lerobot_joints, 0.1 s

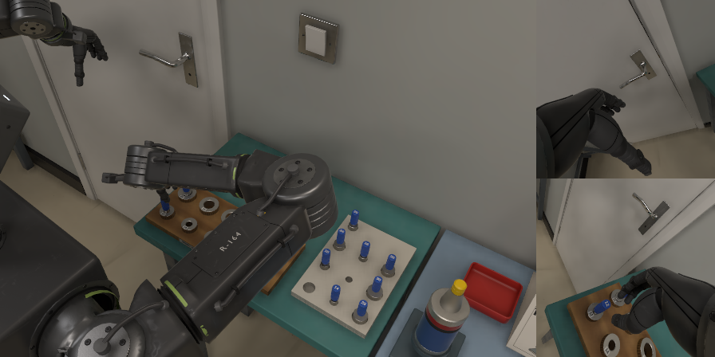R joints 98 12 -104 119 51 -70 89, 406 101 96, 2 2 -100, 86 50 3, 24, tips 12 20 104, 21 57 106, 5 57 105, -9 35 49, -19 35 44. L joints 157 72 -138 121 80 -81 66, 460 351 266, -1 -1 -100, -92 -40 1, 81, tips 13 10 103, 18 -89 104, 3 -90 105, -11 -90 102, -24 -88 86. Torso joints 695. Base. Camera -6 -483 846, 55 43 -72, 61 -79 0
{"right_j1.pos": 98.2, "right_j2.pos": 11.7, "right_j3.pos": -103.7, "right_j4.pos": 119.1, "right_j5.pos": 50.8, "right_j6.pos": -69.5, "right_j7.pos": 88.8, "right_grip.pos": 30, "right_thumb_x.pos": 12.4, "right_thumb_y.pos": 20.4, "right_thumb_z.pos": 104.3, "right_index_x.pos": 20.7, "right_index_y.pos": 56.6, "right_index_z.pos": 105.5, "right_middle_x.pos": 5.4, "right_middle_y.pos": 57.1, "right_middle_z.pos": 105.3, "right_ring_x.pos": -8.6, "right_ring_y.pos": 35.1, "right_ring_z.pos": 48.6, "right_little_x.pos": -18.6, "right_little_y.pos": 34.9, "right_little_z.pos": 44.3, "left_j1.pos": 157.3, "left_j2.pos": 72.2, "left_j3.pos": -137.8, "left_j4.pos": 121.0, "left_j5.pos": 80.3, "left_j6.pos": -81.1, "left_j7.pos": 66.2, "left_grip.pos": 100, "left_thumb_x.pos": 12.6, "left_thumb_y.pos": 10.3, "left_thumb_z.pos": 103.3, "left_index_x.pos": 17.7, "left_index_y.pos": -89.0, "left_index_z.pos": 104.2, "left_middle_x.pos": 3.3, "left_middle_y.pos": -89.5, "left_middle_z.pos": 105.2, "left_ring_x.pos": -10.5, "left_ring_y.pos": -90.1, "left_ring_z.pos": 102.1, "left_little_x.pos": -23.7, "left_little_y.pos": -87.9, "left_little_z.pos": 85.7, "t1.pos": 694.6, "forward.pos": 0.0, "left.pos": 0.0, "turn_left.pos": 0.0}

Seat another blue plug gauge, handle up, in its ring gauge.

{"right_j1.pos": 99.8, "right_j2.pos": 22.9, "right_j3.pos": -104.4, "right_j4.pos": 122.5, "right_j5.pos": 53.1, "right_j6.pos": -65.9, "right_j7.pos": 82.1, "right_grip.pos": 34, "right_thumb_x.pos": 12.5, "right_thumb_y.pos": 19.3, "right_thumb_z.pos": 104.3, "right_index_x.pos": 19.7, "right_index_y.pos": 59.6, "right_index_z.pos": 105.5, "right_middle_x.pos": 5.4, "right_middle_y.pos": 58.9, "right_middle_z.pos": 105.3, "right_ring_x.pos": -8.6, "right_ring_y.pos": 34.5, "right_ring_z.pos": 52.8, "right_little_x.pos": -17.6, "right_little_y.pos": 32.9, "right_little_z.pos": 48.3, "left_j1.pos": 157.2, "left_j2.pos": 72.1, "left_j3.pos": -137.8, "left_j4.pos": 121.0, "left_j5.pos": 80.4, "left_j6.pos": -81.1, "left_j7.pos": 66.2, "left_grip.pos": 100, "left_thumb_x.pos": 12.6, "left_thumb_y.pos": 10.3, "left_thumb_z.pos": 103.3, "left_index_x.pos": 17.7, "left_index_y.pos": -89.1, "left_index_z.pos": 104.2, "left_middle_x.pos": 3.3, "left_middle_y.pos": -89.5, "left_middle_z.pos": 105.2, "left_ring_x.pos": -10.5, "left_ring_y.pos": -90.1, "left_ring_z.pos": 102.1, "left_little_x.pos": -23.7, "left_little_y.pos": -87.9, "left_little_z.pos": 85.7, "t1.pos": 694.1, "forward.pos": 0.1, "left.pos": 0.1, "turn_left.pos": 0.0}
